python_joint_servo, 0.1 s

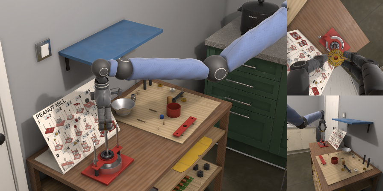R joints 55 0 1 49 -7 -104 -76, 1073 -246 1059, 0 -1 -100, 15 99 -1, 43, tips 0 -33 176, 15 33 178, -15 32 177. Torso joints 918. Base. Camera 1410 1324 2129, -27 -82 -51, -95 32 -1
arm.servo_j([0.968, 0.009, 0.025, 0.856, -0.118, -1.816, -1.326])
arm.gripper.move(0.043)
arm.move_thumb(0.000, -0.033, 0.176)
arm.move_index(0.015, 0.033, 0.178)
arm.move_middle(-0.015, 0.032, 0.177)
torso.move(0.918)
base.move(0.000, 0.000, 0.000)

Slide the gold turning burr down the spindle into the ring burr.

arm.servo_j([1.032, 0.015, 0.019, 0.732, -0.118, -1.756, -1.326])
arm.gripper.move(0.029)
arm.move_thumb(0.000, -0.019, 0.173)
arm.move_index(0.015, 0.021, 0.175)
arm.move_middle(-0.015, 0.022, 0.176)
